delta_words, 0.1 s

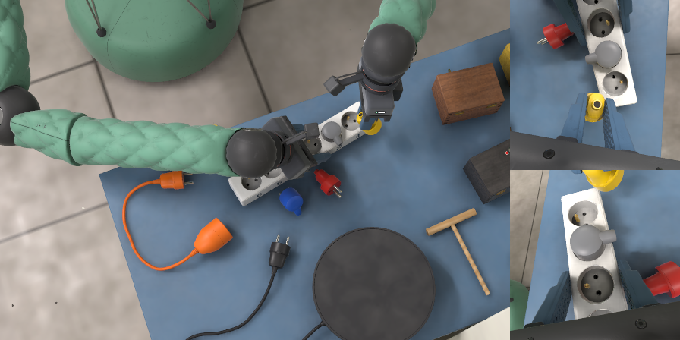R 39 1560 506, 54 77 33, 52 0 -86, 55. L 132 1494 535, -12 97 -21, -6 20 98, 20. Camera 2395, -5 96 28, 100 5 0

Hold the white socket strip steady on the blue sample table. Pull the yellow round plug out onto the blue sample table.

R down 1 tipaway 0 close 10 L right 7 down 3 near 6 cw 6 tipright 8 close 20
